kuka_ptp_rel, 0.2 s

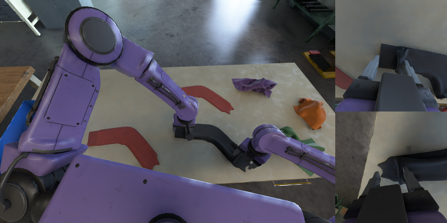R joints 104 86 48 140 -78 -97 -53, 281 -304 854, -14 -10 -99, 65 75 -16, 66. L joints 122 -4 42 109 -51 -44 105, 373 -9 852, 0 0 -100, 16 -99 0, 66. Torso joints 767. Base. Head 12 60. Camera 116 13 1466, 49 10 -87, 20 -98 0

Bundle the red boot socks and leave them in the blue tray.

R: PTP_REL {A1 2.20, A2 2.16, A3 1.45, A4 1.03, A5 2.90, A6 -2.84, A7 -0.59}
L: PTP_REL {A1 2.03, A2 2.16, A3 0.67, A4 0.94, A5 2.19, A6 -1.68, A7 -0.93}
